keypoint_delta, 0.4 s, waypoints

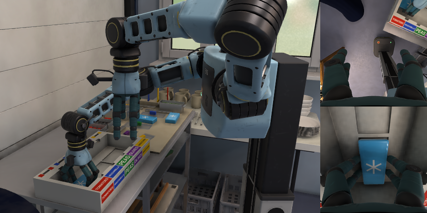R -267 586 919, 1 100 -1, 94 -1 -33, 56, tips 19 -36 131, 19 36 131, -19 36 131, -19 -36 131. L -77 281 708, 0 100 0, -1 0 100, 112, tips 19 66 131, 19 -66 131, -19 -66 131, -19 66 131. Base. Camera 619, 0 32 95, 100 -1 0

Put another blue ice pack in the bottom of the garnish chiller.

R516445531494501502505501498t500497500i500503500m500503500r500497500 L500500500 B500500500
